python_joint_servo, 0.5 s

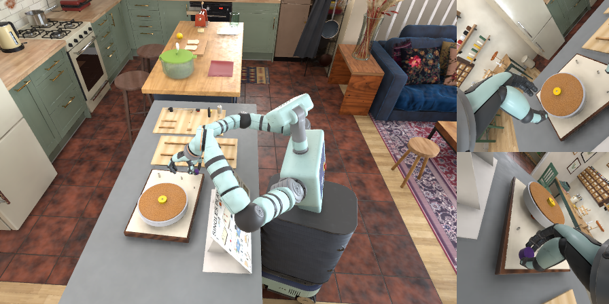R joints 99 25 -56 78 104 -81 25, 559 115 86, 0 -1 -100, 36 93 -1, 21, tips 13 22 105, 21 55 105, 6 55 105. L joints 151 94 -97 102 131 -109 83, 503 333 322, 0 -1 -100, -98 -20 0, 43, tips 12 -12 104, 20 -67 105, 6 -67 105. Torso joints 142. Base. Camera 111 970 1089, 23 -70 -68, -95 -32 1
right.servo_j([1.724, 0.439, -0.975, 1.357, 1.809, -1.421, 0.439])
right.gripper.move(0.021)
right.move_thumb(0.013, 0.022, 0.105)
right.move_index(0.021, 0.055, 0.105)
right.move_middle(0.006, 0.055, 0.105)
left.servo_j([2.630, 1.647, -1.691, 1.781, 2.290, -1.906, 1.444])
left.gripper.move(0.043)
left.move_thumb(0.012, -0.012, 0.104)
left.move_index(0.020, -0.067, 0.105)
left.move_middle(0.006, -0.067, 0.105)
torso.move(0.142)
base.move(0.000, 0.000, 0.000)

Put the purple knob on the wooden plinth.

right.servo_j([1.787, 0.207, -0.938, 1.082, 1.880, -1.427, 0.162])
right.gripper.move(0.006)
right.move_thumb(0.014, 0.028, 0.104)
right.move_index(0.020, 0.052, 0.105)
right.move_middle(0.005, 0.052, 0.105)
left.servo_j([2.630, 1.645, -1.691, 1.781, 2.291, -1.906, 1.446])
